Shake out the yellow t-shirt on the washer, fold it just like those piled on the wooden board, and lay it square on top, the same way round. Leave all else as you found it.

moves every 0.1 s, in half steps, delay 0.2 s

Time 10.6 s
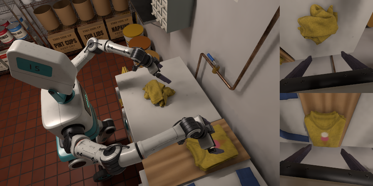C555 R567702321556582513481497598128e458656288 L518702425555582517470500595128e416655451

R490478482525516501500e479486480
R489474480529520502500e478490474
R487472476533524503500e475492469
R484470475539526502500e469492464
R482470475544528503500e467496462
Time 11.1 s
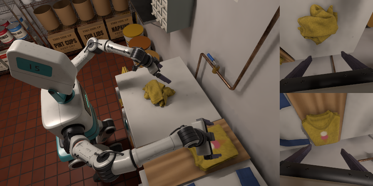C555 R565696316559578522497474597128e454654282 L518702425555582517470500595128e416655451

R482468473548530506500e465498461
R480466474555530508500e462500459
R478464476561532509500e460504456
R479464478568534510500e457510454
R479462480574532512500e458514456
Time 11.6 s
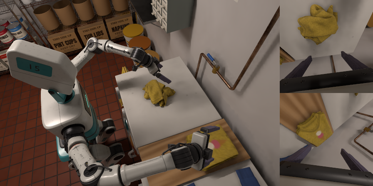C555 R560687309564566539524435572128e445653271 L518702425555582517470500595128e416655451

R480458482579532515500e460518458
R482452483586532518500e460522458
R484450483592530519500e462528459
R487448480595526522500e463532463
R491450475597524524500e468532468
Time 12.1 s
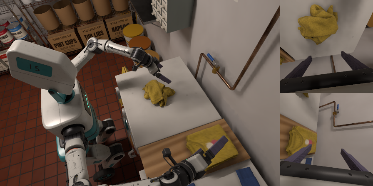C555 R555676304572539558549413498128e433657259 L518702425555582517470500595128e416655451

R496456470600524525500e471534470
R499466466603522529500e475540471
R502476461603518533500e480540476
R506490460604514536500e483542479
R506506464605512540500e487544480
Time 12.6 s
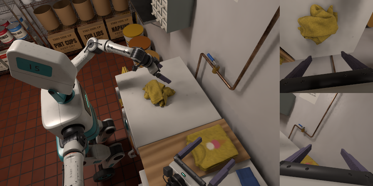C555 R553664295581501559556469423128e424666250 L518702425555582517470500595128e416655451

R510522469606508544500e490544484
R512536479607506548500e495546487
R515552493605506551500e502550489
R516564509598504554500e509548494
R522576524588502556500e520550500
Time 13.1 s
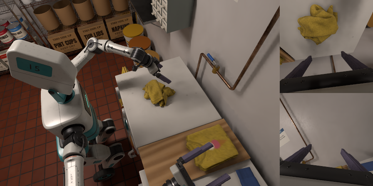C555 R556669287590487542539570439128e421677245 L518702425555582517470500595128e416655451

R525584540578502559500e532552505
R524590562571500562500
R517594586561496564500
R508588603551494565500e562538529 Le500498500
R496580622541492565500e567524534
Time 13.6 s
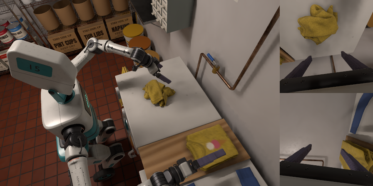C555 R561692299592510537485598509128e428691246 L518702425555582517470500595128e416655451

R478566642533488566500e571516544
R460554644524484564500e570508548
R445548639516482562500e566496551
R433540632507482558500e563484552
R424528619499482551500e556478551
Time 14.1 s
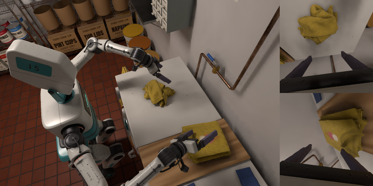C555 R555708333570546555432565533127e445698256 L518702425555582517470500595128e416654451

R418510600494484546500e547472553
R412496583489484541500e542464552
R413492568486486538500e535458550
R417488553483488533500e529458547
R420484538482490529500e524460544
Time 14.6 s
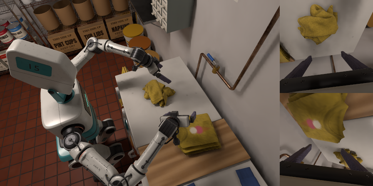C555 R533712362534573560406528518128e459691270 L518702425555582517470500595128e416654451

R426484527481490525500e519462541
R434484519480492521500e514460538
R443484511481494516500e509462531
R450484505482496512500
R459486501484496510500
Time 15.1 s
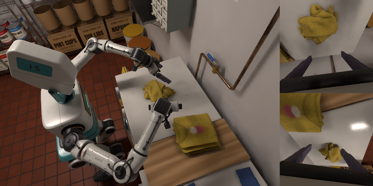C555 R513708370510588547401508508128e465680282 L518702425555582517470500595128e416655451

R467490501486498509500
R475492499489498506500
R483494498493498504500e500484510
R489496498e499486504
R496498499498500502500
